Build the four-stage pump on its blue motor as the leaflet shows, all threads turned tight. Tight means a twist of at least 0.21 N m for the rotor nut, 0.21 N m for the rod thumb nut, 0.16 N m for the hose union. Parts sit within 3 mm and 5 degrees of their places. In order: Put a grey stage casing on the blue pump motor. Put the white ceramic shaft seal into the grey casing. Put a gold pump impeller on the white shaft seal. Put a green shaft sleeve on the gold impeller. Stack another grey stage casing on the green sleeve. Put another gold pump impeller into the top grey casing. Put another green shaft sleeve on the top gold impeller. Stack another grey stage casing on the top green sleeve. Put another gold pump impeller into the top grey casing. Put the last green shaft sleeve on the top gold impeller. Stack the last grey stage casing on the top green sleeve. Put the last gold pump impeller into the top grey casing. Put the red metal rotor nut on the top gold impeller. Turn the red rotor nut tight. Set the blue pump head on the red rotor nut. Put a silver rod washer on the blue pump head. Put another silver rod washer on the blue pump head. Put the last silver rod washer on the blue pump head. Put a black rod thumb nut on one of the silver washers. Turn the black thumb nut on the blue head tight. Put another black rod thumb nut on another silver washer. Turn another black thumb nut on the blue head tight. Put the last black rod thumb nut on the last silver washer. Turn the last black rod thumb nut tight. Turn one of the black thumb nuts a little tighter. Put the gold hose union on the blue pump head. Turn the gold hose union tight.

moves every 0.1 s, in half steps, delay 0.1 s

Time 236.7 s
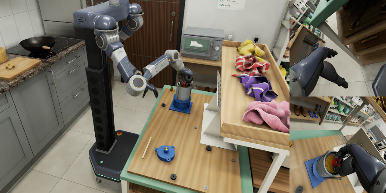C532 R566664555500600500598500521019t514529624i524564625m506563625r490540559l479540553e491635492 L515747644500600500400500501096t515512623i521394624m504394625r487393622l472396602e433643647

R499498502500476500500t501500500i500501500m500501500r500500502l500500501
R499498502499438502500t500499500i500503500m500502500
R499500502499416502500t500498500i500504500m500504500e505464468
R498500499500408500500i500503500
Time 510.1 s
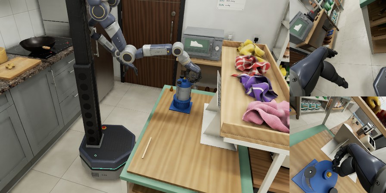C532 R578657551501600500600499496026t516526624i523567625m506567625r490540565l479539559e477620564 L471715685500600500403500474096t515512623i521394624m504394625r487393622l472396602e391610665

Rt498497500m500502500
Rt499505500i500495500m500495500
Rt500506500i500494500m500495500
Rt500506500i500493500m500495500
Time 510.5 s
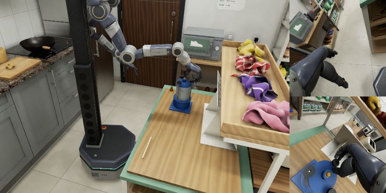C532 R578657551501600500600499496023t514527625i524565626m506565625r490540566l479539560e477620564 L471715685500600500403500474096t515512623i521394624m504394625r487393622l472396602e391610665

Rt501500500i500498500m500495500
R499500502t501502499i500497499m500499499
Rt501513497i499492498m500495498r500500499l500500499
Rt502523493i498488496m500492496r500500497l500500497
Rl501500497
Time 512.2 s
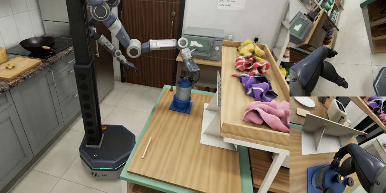C532 R578657551500600500554500416017t509530624i525561626m507563625r490541556l478541551e484614574 L471715685500600500403500474096t515512623i521394624m504394625r487393622l472396602e391610665

hold
hold
R498498499500500500500t508515496i498492498m499492497
R498498499500498500500t499500500i500499500m500499500r500499500
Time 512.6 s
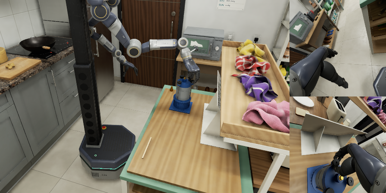C532 R578657551500600500554500416018t510530624i525561626m507563625r490543556l478542551e484614574 L471715685500600500403500474096t515512623i521394624m504394625r487393622l472396602e391610665

R497498500500484500500t499499500i500501500m500502500
R497500500500464500500t500498500i500503500m500503500
R496500499500442500500t500497500i500504500m500504500
R497498497500424500500t502496500i499506499m500505500r500499502l500499501
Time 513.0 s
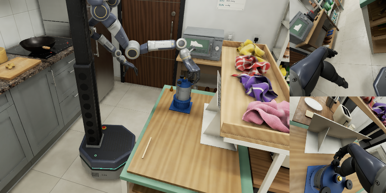C532 R578657551500600500574500433024t509527624i525565626m507567625r490542556l478542551e480617571 L471715685500600500403500474096t515512623i521394624m504394625r487393622l472396602e391610665

R498498499501416498500t504498500m500502500r500499504l501497503
R498498499501418498500t505499500l501498505
R498498499500434500500i499500500r500499506
R500498500500452500500t502500500l500500503
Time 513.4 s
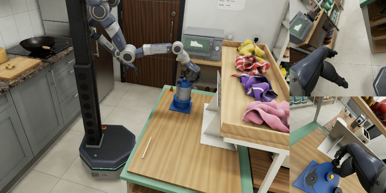C532 R578657551500600500599500485029t514525624i524569625m507569625r491541561l479539556e477620565 L471715684500600500403500474096t515512623i521394624m504394625r487393622l472396602e391610665

R499498502501474498500r500500504
R497498500r500500502l500500502
Rr500500502
R496500499500500500500t501504500i500496500m500496500l500500502
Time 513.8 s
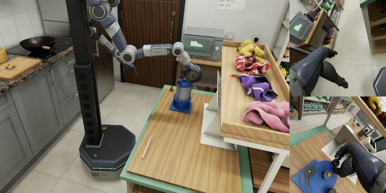C532 R578657551500600501600500496029t514525624i524568625m507569625r491540565l479539558e477620564 L471715685500600500403500474096t515512623i521394624m504394625r487393622l472396602e391610665

R498500499t501505500m500495500
Ri500495500m500495500
Rt500499500i500495500m500495500
Rt500501500i500499500m500499500
R497498500t501512497i499496499m499495498r499500499l501500499
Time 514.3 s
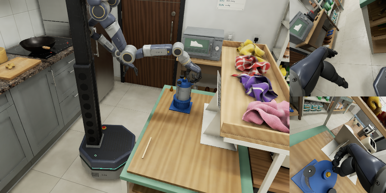C532 R578657551500600500600500497023t515526625i524564626m507564626r491540566l478539559e477620564 L471715685500600500403500474096t515512623i521394624m504394625r487393622l472396602e391610665

Rt502524493i499492497m499491496r500500497l501500497
Rt503530489i498487495m499487494
R498498499500504500500r500500497l501500497
R498498499500526500500i498486495m499486493r500500497l501500498e500500518
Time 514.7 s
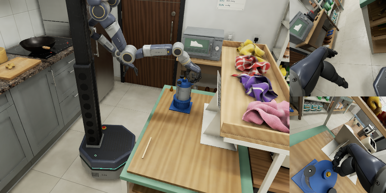C532 R578657551500600501600500495019t514529624i524563625m506563625r491540563l479539556e477620564 L471715685500600500403500474096t515512623i521394624m504394625r487393622l472396602e391610665

R498498499500550500500l500500498
R498498499500562500500m500486494r500500497l500500498
R498498499500564500500t506528490m500485494l500500498
R497498497500564500500t509528490i497489496m500484493r500501497l500501498
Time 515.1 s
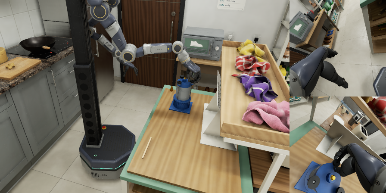C532 R578657552500600501589500455018t509530624i524560624m507565626r491540559l479539554e477619570 L471715685500600500403500474096t515512623i521394624m504394625r487393622l472396602e391611665

R495498496499564502500
R497498495499566502500t513527490m498482492l500501499
R494498495500562500500t514527490r499501499l500501499
R494498495500540500500
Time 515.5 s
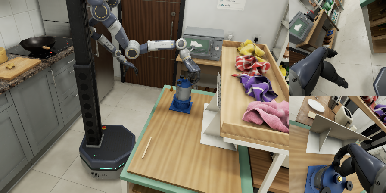C532 R579657552501600500560500420017t508531623i524560624m506565626r490541557l479540552e483615574 L471715685500600500403500474096t515512623i521394624m504394625r487393622l472396602e391610665

Rt515527489r499501499l500501499
hold
hold
R497498497500500500500t516527489r500502499
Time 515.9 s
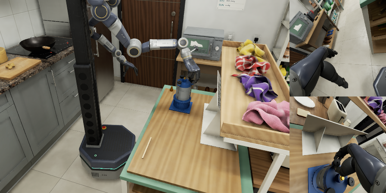C532 R579657552501600500555500416017t509531623i524561624m505565626r490542556l478541551e484614575 L471715685500600500403500474096t515512623i521394624m504394625r487393622l472396602e391610665

hold
hold
hold
R498498499500500500500
